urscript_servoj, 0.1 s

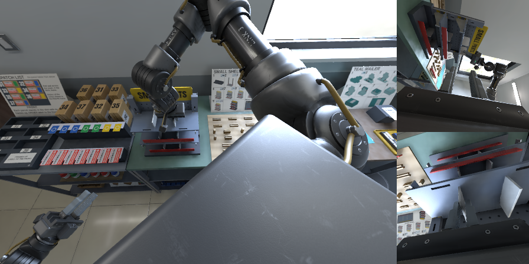R joints 110 18 -128 123 -70 -13 48, 489 -233 299, 28 -23 -93, 62 78 0, 13. L joints 0 46 -19 110 -38 29 123, 416 183 275, 29 -96 0, 0 0 100, 30. Torso joints 930. Base. Head -41 56. Camera 105 -47 794, 42 -37 -83, -65 -76 0
servoj([1.9224, 0.3196, -2.2256, 2.1418, -1.2198, -0.2339, 0.8449]) # right
rq_move(226) # right
servoj([0.0011, 0.8089, -0.3258, 1.9146, -0.6617, 0.5101, 2.1534]) # left
rq_move(186) # left
set_torso([0.930])
set_base([0.000, 0.000, 0.0000])
set_head([-0.7138, 0.9736])

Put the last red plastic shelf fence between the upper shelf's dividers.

servoj([1.9947, 0.3206, -2.1866, 2.2133, -1.2545, -0.1481, 0.9501]) # right
rq_move(195) # right
servoj([-0.0009, 0.8096, -0.3250, 1.9163, -0.6608, 0.5102, 2.1531]) # left
set_base([0.000, 0.000, -0.0001])
